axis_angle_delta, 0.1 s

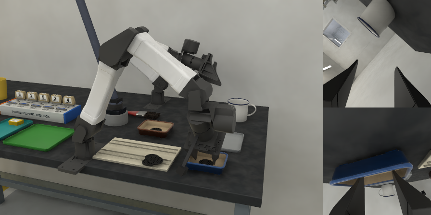R 432 -217 23, 3 66 -75, -100 7 2, 57. L 343 305 134, 96 -15 -23, 2 87 -49, 75. Camera 640 -1077 487, -36 88 -32, 93 38 1

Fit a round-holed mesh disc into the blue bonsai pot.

right position: -0.7 0.0 2.2; rotation: 0.01 0.90 -0.43 1.3; gripper: 6.4
left position: 0.0 0.0 0.0
